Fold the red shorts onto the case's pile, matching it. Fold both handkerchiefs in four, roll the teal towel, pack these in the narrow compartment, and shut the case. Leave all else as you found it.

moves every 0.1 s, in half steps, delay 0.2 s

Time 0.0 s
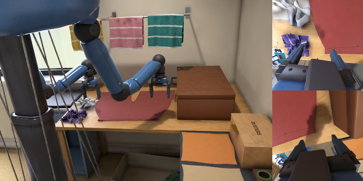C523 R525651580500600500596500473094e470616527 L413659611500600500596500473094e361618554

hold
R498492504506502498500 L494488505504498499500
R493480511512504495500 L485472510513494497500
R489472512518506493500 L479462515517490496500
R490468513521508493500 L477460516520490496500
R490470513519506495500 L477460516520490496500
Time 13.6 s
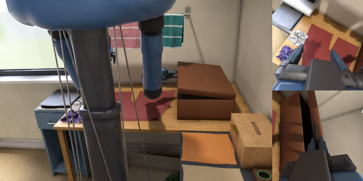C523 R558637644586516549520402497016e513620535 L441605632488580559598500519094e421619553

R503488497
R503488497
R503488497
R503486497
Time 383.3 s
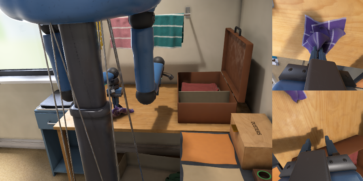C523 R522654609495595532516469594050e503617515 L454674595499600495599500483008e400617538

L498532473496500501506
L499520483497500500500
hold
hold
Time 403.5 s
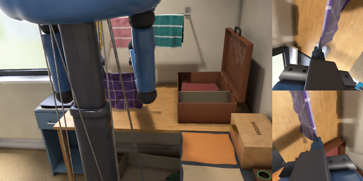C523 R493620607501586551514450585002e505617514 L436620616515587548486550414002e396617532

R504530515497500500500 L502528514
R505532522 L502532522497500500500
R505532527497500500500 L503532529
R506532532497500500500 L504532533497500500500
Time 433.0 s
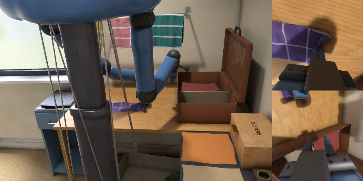C523 R548637610502584554513447584041e504617518 L499689623499600504598502482004e444595574

hold
hold
hold
hold
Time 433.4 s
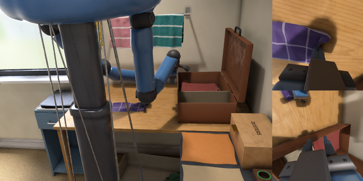C523 R548637610502584554513447584041e504617518 L498689623499600504598502482003e444595574

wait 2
L496490501
L493478501500500497500
L490476500
L488476502
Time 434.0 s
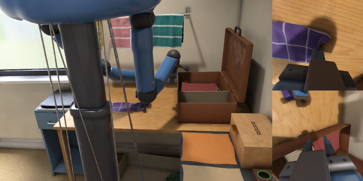C523 R548637610502584554513447584041e504617518 L498687623499600504598502482003e441597573

L487476503499500498500
L486476502
L486474502500500497500
L486474502499500496500
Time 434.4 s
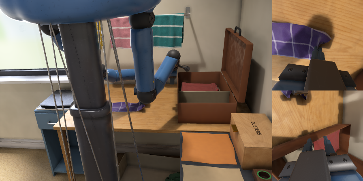C523 R548637610502584554513447584041e504617518 L495682623501600504598500482003e437601570

L483476501499500496500
L481476503499500496500
L481474503499500496500
L483474504499500496500
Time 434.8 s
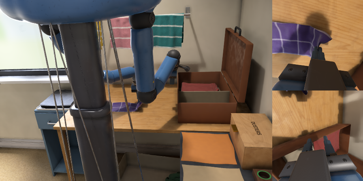C523 R548637610502584554513447584041e504617518 L492676624504600503598497482003e431605567

L480476504499500496500
L480478504499500496500
L477482504499500496500
L474486503498500494500
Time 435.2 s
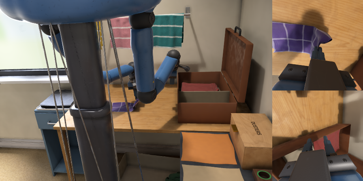C523 R548637610502584554513447584041e504617518 L488670624507600503598493482003e427607566

L474486503498500494500
L473488505498500494500
L474488506499500493500
L471490506499500493500
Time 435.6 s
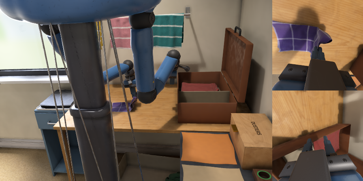C523 R548637610502584554513447584041e504617518 L481667625512599501598488482003e422609564

L471492503499500493500
L470494504499500493500
L470498504499500493500
L468504506498500491500
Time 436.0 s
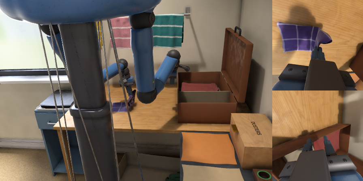C523 R548637610502584554513447584041e504617518 L476665626517599501597483482003e417611562

L468508506498500491500
L467510507498500491500
L465512505498500491500
L468510506499500493500
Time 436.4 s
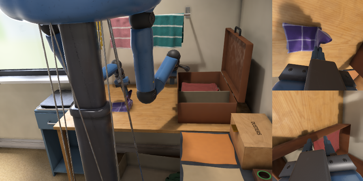C523 R548637610502584554513447584041e504617518 L469666627523597500596477482003e412613560

L481506503499500496500
hold
hold
hold
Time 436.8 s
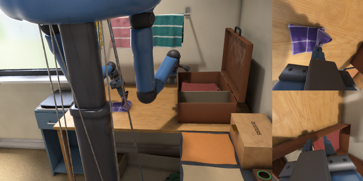C523 R548637610502584554513447584041e504617518 L463668628528596499595472483003e410614558

L491506502499498496500
L481512503498498488500
L477516504498500488500
L477514504498498488500
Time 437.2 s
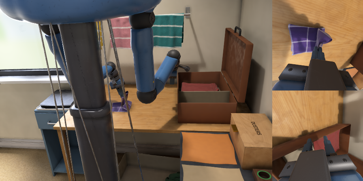C523 R548637610502584554513447584041e504617518 L462669628530595498594470484003e408614558

L478514502498498488500
L478516502498500488500
L480516504498500488500
L480516504498498488500
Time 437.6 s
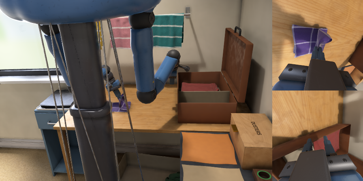C523 R548637610502584554513447584041e504617518 L457672629539592497591462485003e406615556

L480516504497498487500
L480516501497500487500
L481516503498500486500
L481518503498500486500
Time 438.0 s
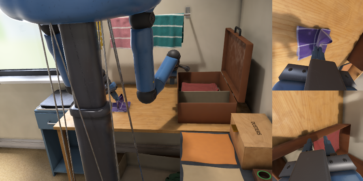C523 R548637610502584554513447584041e504617518 L453676630547588496587453486003e403615556

L484518503497500484500
L484518503497500484500
L486520502497500484500
L488518502497500484510
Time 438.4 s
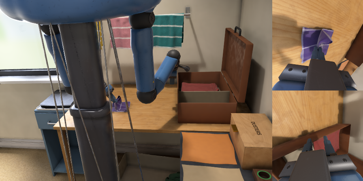C523 R548637610502584554513447584041e504617518 L449680630557582494581443487003e401615557

L494508502498500491507
L496500501500500497515
L497496500
L497496500500500500520
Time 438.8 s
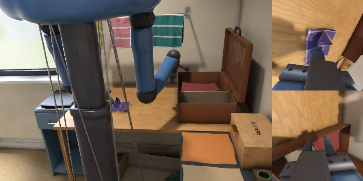C523 R548637610502584554513447584041e504617518 L447683631564577493576436488003e401614559

L497496500
L496494501500500500506
L494494499
L494496499500500500507
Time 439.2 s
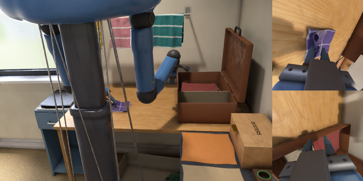C523 R548637610502584554513447584041e504617518 L446682631564576493575436487031e400614559

L496496501
L496494501
hold
hold
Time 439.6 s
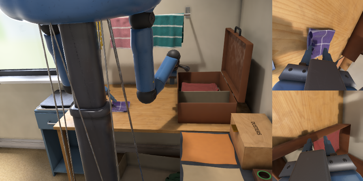C523 R548637610502584554513447584041e504617518 L445681631564576493575436487038e400614558

hold
L488500502
L478498505
L475494505
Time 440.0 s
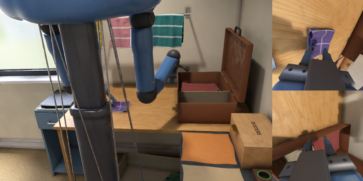C523 R548637610502584554513447584041e504617518 L444681631564576493575436487038e400614558

L477492504
L477488504
L478482502
L483474501501500502500
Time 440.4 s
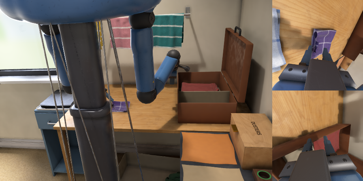C523 R548637610502584554513447584041e504617518 L439679632564576493575435487038e399614559

L487468503504500505500
L491464502508504509500
L496460501511506514500
L501458502516506516500
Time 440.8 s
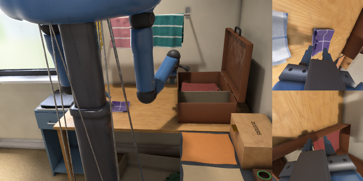C523 R548637610502584554513447584041e504617518 L435672633561579495578439485038e398615556

L504454502517506517500
L504454502518506519500
L504456502517506517500
L501474502509504511500
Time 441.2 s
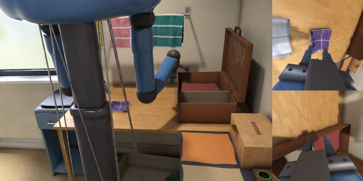C523 R548637610502584554513447584041e504617518 L436663633550587503584453474038e399616552

L500492500
hold
hold
B500497495
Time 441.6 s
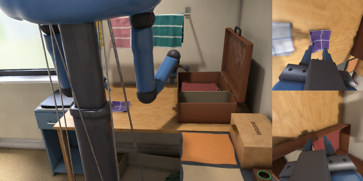C523 R548637610502584554513447584041e504617518 L436659633546589506586458471038e400616551

B500489481
B501478464
B501470451
B500468447
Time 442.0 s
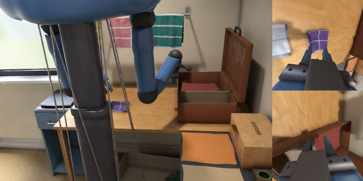C523 R556636603505584553517447583041e509617514 L446659633547588503584457466038e407616553

B500471452
B500480467
B500492486
hold
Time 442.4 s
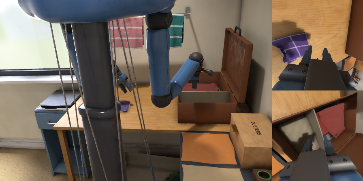C523 R584637584511584552530447579041e522617503 L479659629545589497579459455038e426616556

hold
hold
hold
hold
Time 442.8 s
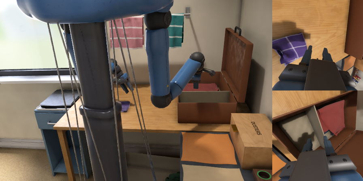C523 R581636585513584552529447579041e521617503 L476659630546589497578457455038e425616556

hold
hold
hold
hold
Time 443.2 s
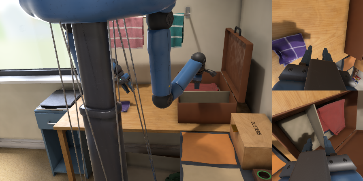C523 R583637584512584552530447579041e522617503 L478659629546589497578458454038e426616556

R493496511503500497500 L507494502508508504500
R493494519505500496500 L517486502519516507503
R489494522505502493500 L518482500523518509500
R488492523505502493503 L516482500522516511500
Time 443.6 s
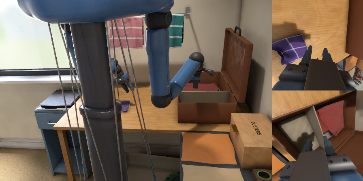C523 R581636587514583554529445578041e521617502 L479658630543590500576463447038e426616556

R488490523506500495500 L515482503522518511500
R486490524506500495500 L517484504523518509504
R486494524505500493500 L517484504522518508500
R488494523506500492504 L517482502520518509500
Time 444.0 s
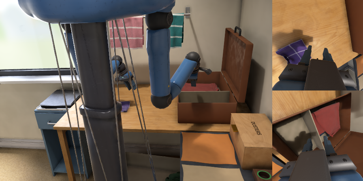C523 R579634592518580557527441576041e521617501 L483654630537592511571480432042e427616554

R488492523506500495500 L517482502522518511500
R487492521506502495500 L517482502523518509500
R488492523506502495500 L517482502522516508503
R488492523505500493500 L515484503522516508500
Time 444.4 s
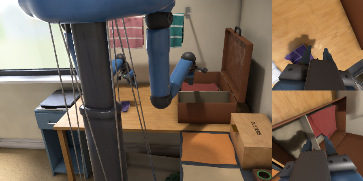C523 R576633597522577560524436573045e520617501 L487650631532592521561497421042e428616552

R488492523505500493503 L517484504522518511500
R488492523506500495500 L518482503522518511500
R488492523506500495500 L518480503522518508500
R488492523506502495500 L518482503522518508503
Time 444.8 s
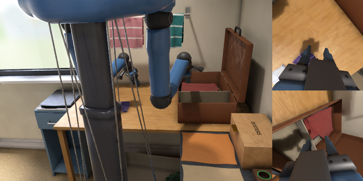C523 R573631603526573564521432570048e520617501 L491646632529590534548517414045e428616551

R487492521505502493500 L518480503523518509500
R485492523505500493500 L517482502522518511500
R486492524506500495503 L518482503520518509500
R488492523506500495500 L520480502522518508500
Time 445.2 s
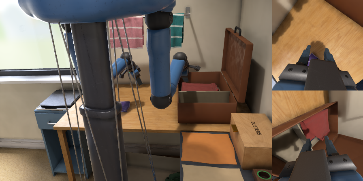C523 R570629607529569566519428567048e521617501 L494643632528586543536533413048e428617549

R488492523505500493500 L520480502523516509500
R488492523505502493504 L518480503522516511503
R488490523508502494500 L517480502520518509500
R488490523506500495500 L520480502522518508504
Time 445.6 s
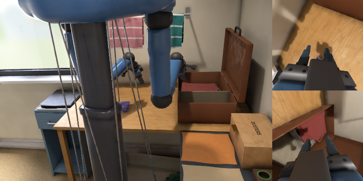C523 R567628612533565568516425564052e521617502 L499638633528580554521549416048e428617548

R488492523505500493500 L520482502522518508500
R488492523505500493500 L520482502523518509500
R487492521506500495500 L520480502523518509500
R487492521506502495503 L520478502520518509503
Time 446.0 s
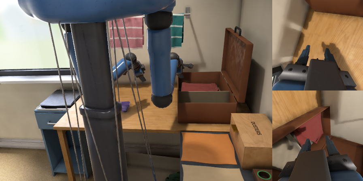C523 R564626618536560571512421560052e522617504 L504634634531571563504566425052e427617547

R488490523508502494500 L518478503522516508500
R489488525511502494500 L518478506525512505500
R491484523516502494500 L515476508525508502500
R491482523519502495500 L513474513526506500500
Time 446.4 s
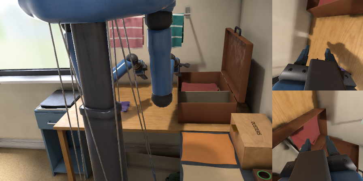C523 R562624623540554574510417556055e522617505 L507629634535562570493576436055e427617546

R494480524523502494500 L511474517529502497500
R495478525526504494500 L511474517530500496500
R495476525526504494500 L511472517530500496500
R496476524526504494500 L510470518529500494500
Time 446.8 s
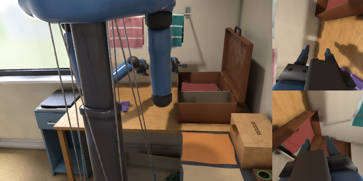C523 R560620628544539581507409541055e522617504 L510624638537546581493588454055e426617545

R495476522526504494500 L510472518530500493500
R494478524525502495500 L510472518532500494500
R494476524526502494500 L510472515530500496500
R495476522526504494500 L510470515529500494500
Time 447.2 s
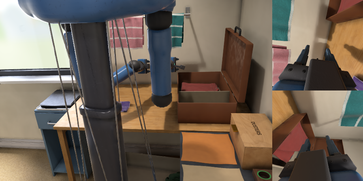C523 R559615633547521586504403522055e522617505 L512618642538524589496597475055e425617544

R494478521527504495500 L510472515529500494500
R495480519527502495500 L508474516530500496500
R495480519526500494500 L508476516530498496500
R497482518527500495500 L506478516529498494500
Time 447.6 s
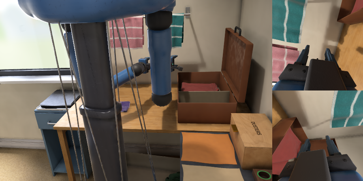C523 R558610638549501587500400501055e522617508 L514611645539502592500600498055e426617545

R498484517529498494500 L504480515529498494500
R500484516529498494500 L504482515529498494500
R500484516529498494500 L504484515529498494500
R497484515529496494500 L504484515529498494500
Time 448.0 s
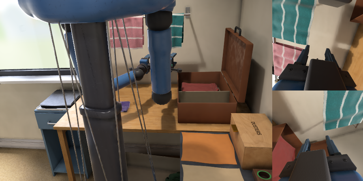C523 R558606642548481586496402481055e523617512 L516607649537481591503598520055e430617548

R497484515529496494500 L507482515529498494500
R497486515529496494500 L506482513527498495500
R497484515529496494500 L505482512529498494500
R496484514529498494500 L505482512529498494500
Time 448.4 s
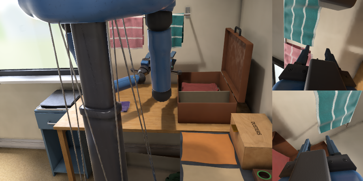C523 R557603646545461580493409460055e523616520 L517604652535460585506591540055e435615553

R497484513529498494500 L506484513529498494500
R497486513526496494500 L505486512526498494500
R499492508516498497500 L504490507516498497500
L501496502
